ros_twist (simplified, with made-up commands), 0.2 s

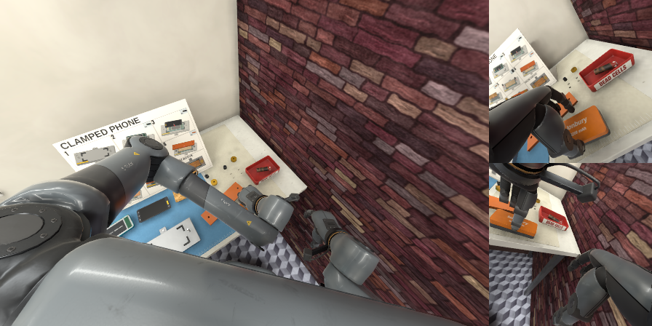R 320 -173 876, 0 0 -100, 99 15 1, 53, tips 16 -1 124, 28 93 125, 6 44 75, -13 40 67. L 374 42 861, 1 3 -100, -65 -76 -3, 35, tips 17 -10 124, 27 -80 125, 6 -44 75, -13 -40 66. Base. Head 12 56. Camera 120 15 1505, 55 12 -83, 21 -98 0

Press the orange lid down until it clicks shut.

right_twist: {linear: {x: 0.000, y: 0.000, z: 0.000}, angular: {x: 0.00, y: 0.00, z: 0.00}}
right_gripper: {position: 0.052}
right_thumb: {thumb_x: 0.000, thumb_y: 0.000, thumb_z: 0.000}
right_index: {index_x: 0.000, index_y: 0.000, index_z: 0.000}
right_middle: {middle_x: 0.000, middle_y: 0.000, middle_z: 0.000}
right_ring: {ring_x: 0.000, ring_y: 0.000, ring_z: 0.000}
left_twist: {linear: {x: -0.012, y: -0.012, z: 0.032}, angular: {x: 0.00, y: 0.00, z: 0.00}}
left_gripper: {position: 0.022}
left_thumb: {thumb_x: 0.000, thumb_y: -0.019, thumb_z: 0.000}
left_index: {index_x: -0.003, index_y: 0.036, index_z: 0.000}
left_middle: {middle_x: 0.000, middle_y: 0.000, middle_z: 0.000}
left_ring: {ring_x: 0.000, ring_y: 0.000, ring_z: 0.000}
cmd_vel: {linear: {x: 0.000, y: 0.000}, angular: {z: 0.00}}
head: {pan: 0.00, tilt: 0.00}
